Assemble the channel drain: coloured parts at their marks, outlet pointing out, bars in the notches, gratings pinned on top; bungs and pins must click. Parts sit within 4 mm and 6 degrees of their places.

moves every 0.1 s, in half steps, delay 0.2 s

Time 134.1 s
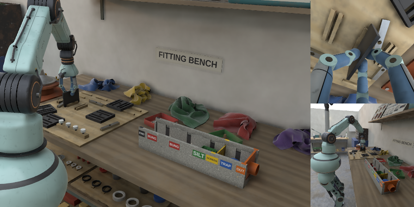C522 R396632619500600500420500560009t500486647i510506648m491506648e400523545

Rt500515493i483490490m514491489
Rt500521489i476486483m522486482
Rt500522488i476485481m523485480
R500494500
R500484500
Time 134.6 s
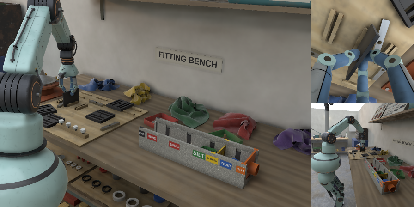C522 R396632619500600500420500560001t500488646i506504645m495504646e400523545

R504468497
R510452489500502500500
R529444474500504500500
R553442453500506500500
R573450436500506500500
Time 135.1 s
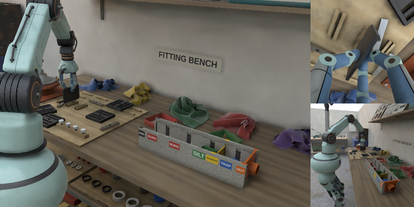C522 R398624617500600500420500560001t500488646i506504645m495504646e402516540

R582458427498508499500
R587468423498510499500
R588476424498512499500
R592478421498512499500
R590480420496512498500
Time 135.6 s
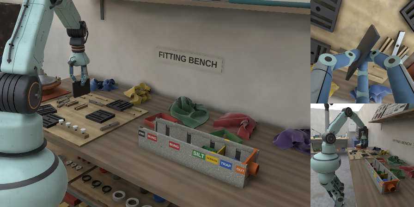C522 R419612599500600500425500566001t500488646i506504645m495504646e411502523

R591484419496512498500
R589488422498512499500
R592488421498512499500
R593488419498512499500
R592490421496512498500
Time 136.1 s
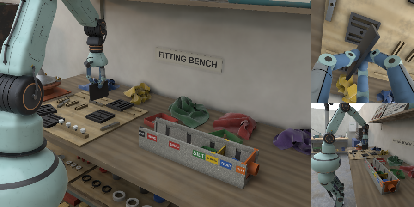C522 R444607577500600500433500575001t500488646i506504645m495504646e418494509

R589492422496512498500
R592492421498512499500
R590494420498512499500
R593494419497512496500
R592496421497510496500
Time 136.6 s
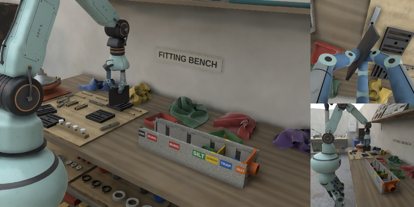C522 R471604552500600499444501583001t500488646i506504645m495504646e424492499

R588500424498510499500
R584504428498508499500
R573512436498506499500
R555522454498504499500
R534526473499504497500
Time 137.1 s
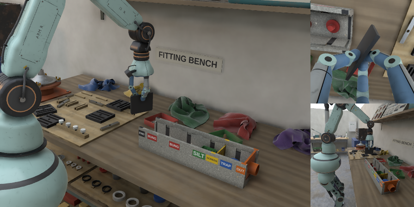C522 R493605533500600498450502587001t500488646i506504645m495504646e433493494

R514526489
R504518497
hold
hold
R499500502
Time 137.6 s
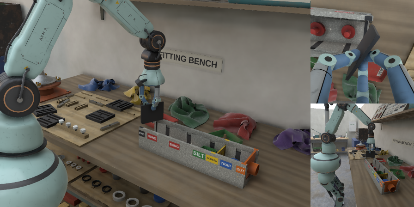C522 R499610527501600498452502588001t500488646i506504645m495504646e437495495

hold
hold
R499502502497498501500
R498504504496498503500
R498510504
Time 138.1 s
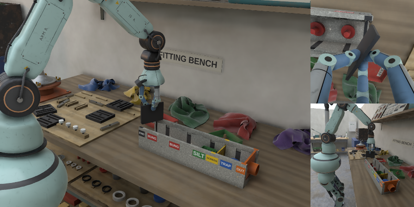C522 R499611528501600497452503588001t500488646i506504645m495504646e438496495

R498514504499498502500
R496514503500484500500
R496510503500470500500
R495504502500464500500
R492502503500462500500
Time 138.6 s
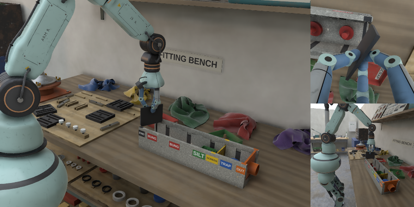C522 R498614528500600496442503581001t500488646i506504645m495504646e439497497

R492502503500460500500
R495502502500464500500
R497502501500478500500
R500504500
R500512500
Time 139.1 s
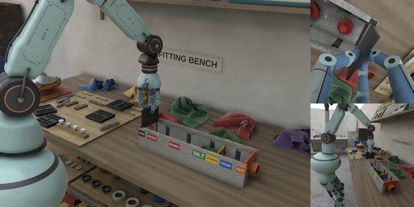C522 R497614529501600496420503560001t500488646i506504645m495504646e438496497

R500522500
R500538500
R500550500
R500554500
R500546500
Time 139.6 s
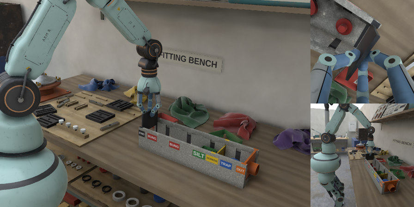C522 R497623529501600496419503559001t500488646i506504645m495504646e442499499

R500534500
R500522500
R500510500
hold
R500500500
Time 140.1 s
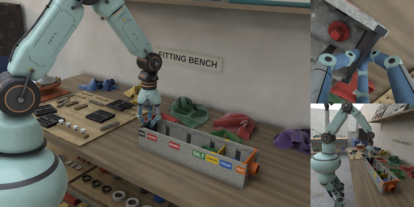C522 R497631529501600496419503559001t500488646i506504645m495504646e446503502

hold
Rt500516491i482489487m518489486
Rt500506497i494496496m506496496
Rt500499500i501500500m499500500
Rt500497500i503501500m497501500
Rt500495500i504502500m496502500
Rt500495500i506502500m493503500
Ri506502501
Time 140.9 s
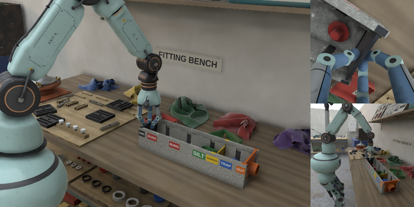C522 R497631529501600496419503559008t500484646i508506645m492506646e446503502

Rt500501500
Rt500502500m497501501
hold
hold
R500490500
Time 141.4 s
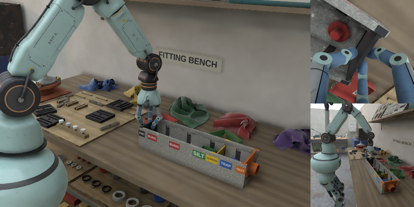C522 R497631529501600496419503559017t500483647i514508646m486509647e446503502

R499476502
R496456503
R486442506
R464444522500502500500
R440460539502506501500
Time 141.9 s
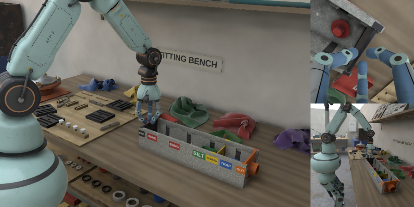C522 R494621530502600496419504559017t500483647i514508646m485509647e441499499

R417486552502508501500
R401508562502508501500
R397526566504508502500
R399536565504508502500
R404544561503508504500
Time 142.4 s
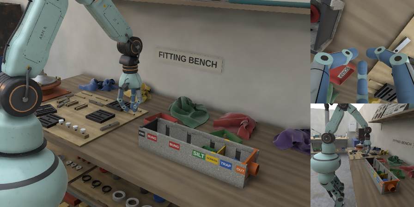C522 R470621546501600498424503565017t500483647i514508646m485509647e429495502

R408550556503508504500
R431554543
R457552527504502502500
R479542514
R494528504
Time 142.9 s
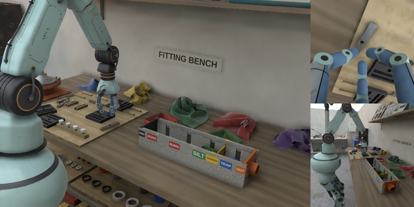C522 R452633558500600499427501568017t500483646i514508646m485509647e426499514

R500516500
hold
hold
hold
Rt500490500i495497501m506496500
hold
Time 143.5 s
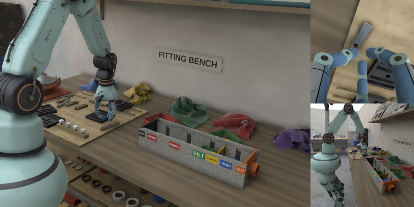C522 R451637558500600500427500568017t500483646i514508646m485509647e427501516

Rt500489500i495497500
Rt500490500
hold
hold
hold
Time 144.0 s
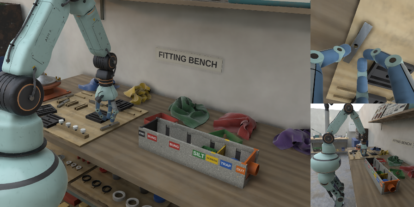C522 R451637558500600500427500568020t500467647i509505647m491505647e427501516

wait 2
R500506500
R500514500500502500500
R500526500
R502532501
R502528501
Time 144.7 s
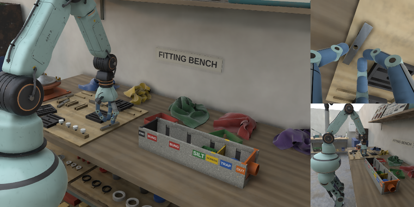C522 R451641558500600500428500569020t500466647i509505647m491505647e429503518

R500520500
hold
hold
hold
Rt500505500i495497500m505497500
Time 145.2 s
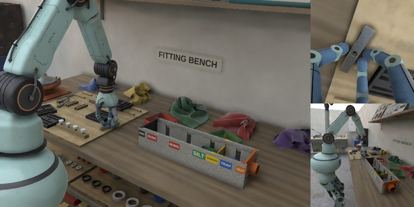C522 R451644558500600500428500569020t500466647i508505647m491505647e430506521

hold
Rt500505500
Rt500505500
Rt500505500
Rt500503500
Rt500509496i485492490m515492490
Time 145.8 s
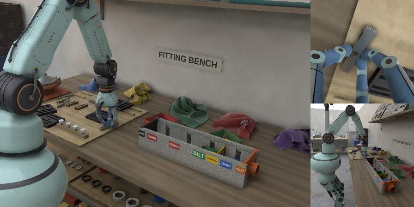C522 R451644558500600500428500569012t500473647i506503648m493503648e430506521

Rt500519491i474485479m526486479
Rt500526486i467482469m533482469
Rt500525487
Rm532483471
hold
hold
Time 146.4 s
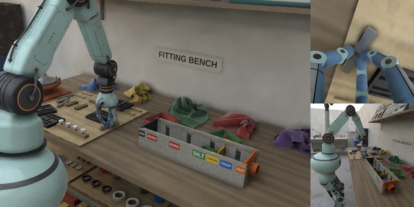C522 R451645558500600500428500569007t500476645i505502647m495502646e430506521

R500490500
R504476497
R511458492499502502500
R524442483
R549438466500504500500
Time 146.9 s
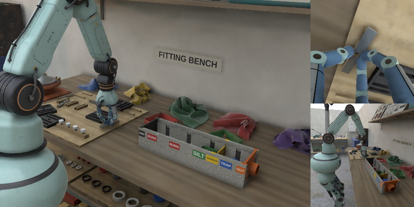C522 R452640558499600500428500569007t500476645i505502647m495502647e429503517

R570442451498506499500
R585450443498506499500i468482471
R594458436500506500500
R600466432500508500500
R600474432498508499500
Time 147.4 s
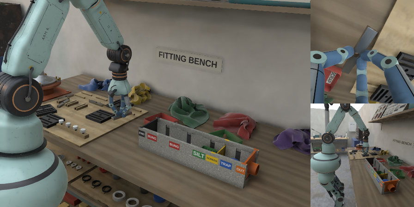C522 R474624542499600500432499573007t500476645i505502647m495502647e432496503

R602480433499508497500
R602484433499508497500
R603486431498510499500
R603488431498510499500
R603490431499508497500
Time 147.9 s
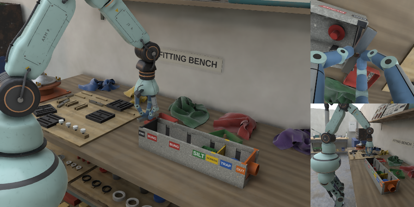C522 R499619525499600500438499578007t500476645i505502647m495502647e442498496

R603492431499508497500
R603494431498510499500
R600494432498508499500
R603494431499508497500
R603496429499508497500
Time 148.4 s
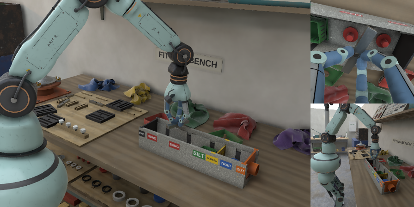C522 R530617504499600500445500584007t500476645i505502647m495502647e457506489

R603498431499508497500
R601500435501508498500
R598504436500506500500
R589510440498504499500
R572518451499504497500
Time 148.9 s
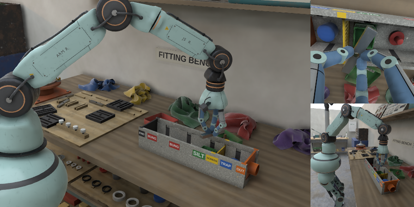C522 R558617485499600500451499587007t500476645i505502647m495502647e475523480

R552524464499504497500
R527526482
R509522496
R501512503
hold
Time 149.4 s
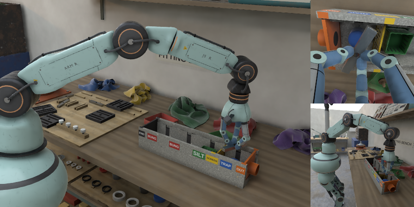C522 R567623478499600500453500588007t500476645i505502647m495502647e483537476

hold
hold
R501500498506500501500
R501502498510498503500
R501510498507498504500
R498518499
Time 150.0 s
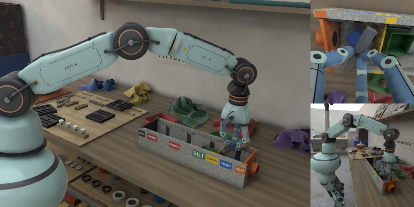C522 R567624479499600503452496588007t500476645i505502647m495502647e484538475

R498516499500486500500
R496508498500468500500
R496504498500462500500
R497502496500462500500
R497500496500462500500
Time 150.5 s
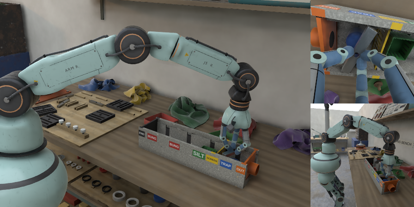C522 R567627478497600504436495577007t500476645i505502647m495502647e485540474

R496500498500466500500
R498502499500480500500
R500504500
R500508500500498500500
R500514500
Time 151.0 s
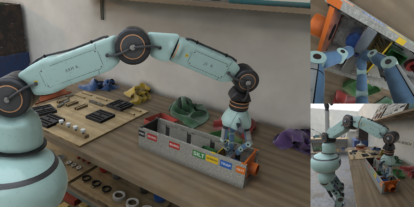C522 R566628478496600504420495560007t500476645i505502647m495502647e485540474

R500516500
R500514500
R500508500
hold
hold
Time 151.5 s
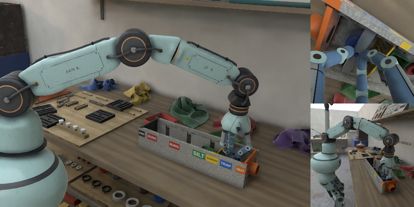C522 R566631478496600504419495559007t500476645i505502647m495502647e486542474

Rt500488500i501501499m499502499
Rt500486499i504503500m497503500
Rt500486499
Rt500493500
Rt500501501m499501500
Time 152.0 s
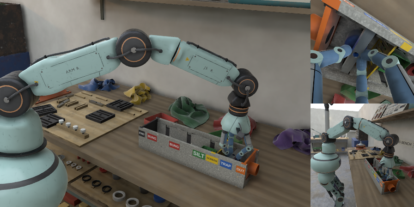C522 R566631478496600504420495559020t500463644i508504647m492504646e485542474

Rt500504502
Rt500504502
hold
hold
hold
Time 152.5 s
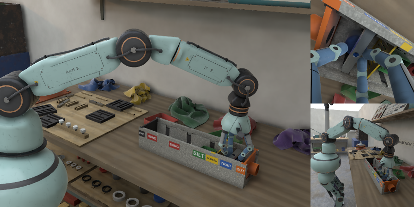C522 R566631478496600504420495559020t500466647i509505647m491505646e485542474

hold
R499490502
R495478504
R479468519
R459464535
R438466556
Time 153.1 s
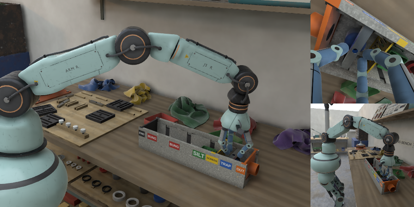C522 R563626480496600504420495559020t500466647i509505647m491505646e484537475

R422474570
R410480580
R406486582
R405492584500500500500
R408494583
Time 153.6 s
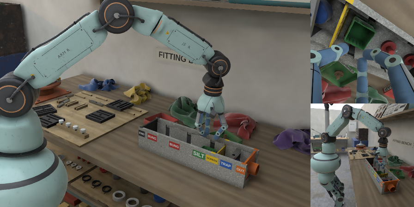C522 R543620499497600503419495559020t500466647i509505647m491505646e469516485

R408496583
R405498584499498502500
R405500584
R406500582
R408500583500500500500
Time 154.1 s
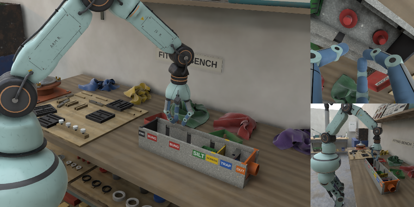C522 R514620524497600502419497559020t500466647i509505647m491505646e453505495

R405502584
R405504584
R408504583
R408504583
R406506582500498500500
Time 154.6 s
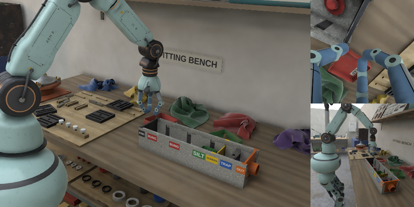C522 R488620548498600502419497559020t500466647i509505647m491505646e440500504

R407506581
R408506583
R407506585
R404506586500500500500
R405506584
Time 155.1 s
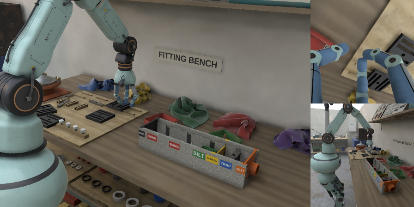C522 R465622569499600501419498558020t500466647i509505647m491505646e430501514

R405508584
R409508581
R405508584
R405508584500498500500
R408508583
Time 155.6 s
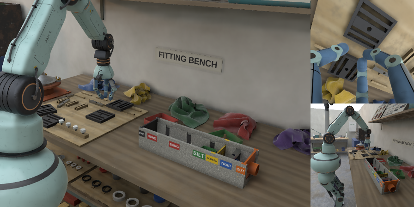C522 R437624594499600500418499558020t500466647i509505647m491505646e420506527

R406510582
R406510582
R408510583
R408510583
R406514582
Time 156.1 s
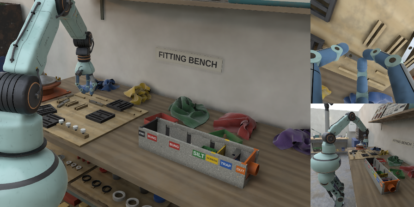C522 R411627618500600500418500557020t500466647i509505647m491505646e408518541

R407516581
R413516579500500500500
R415520578
R429526565
R450528546
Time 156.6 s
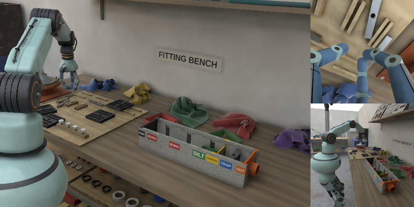C522 R388631638500600499418501557020t500466647i509505647m491505646e395543555

R473526527
R493522510
R501512503
hold
hold
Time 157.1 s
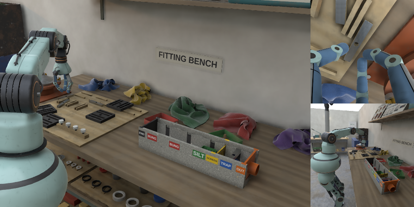C522 R381637644500600499418500557020t500466647i509505647m491505646e391558560

R500500500
hold
R500506500500498500500
R501514498
R503526499
R502532501
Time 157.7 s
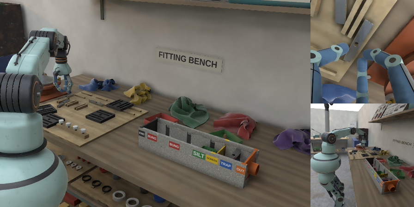C522 R381639644500600499417500556020t500466647i509505647m491505646e391558560

R500528500
R500520500
hold
hold
hold
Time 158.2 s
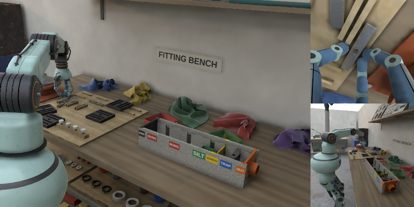C522 R382645644500600499417500556020t500466647i509505647m491505646e391562560

hold
Rt500506500i495498500m504498500
hold
Rt500506500i496498500m504498500
Rt500506499m504498499
Rt500506500
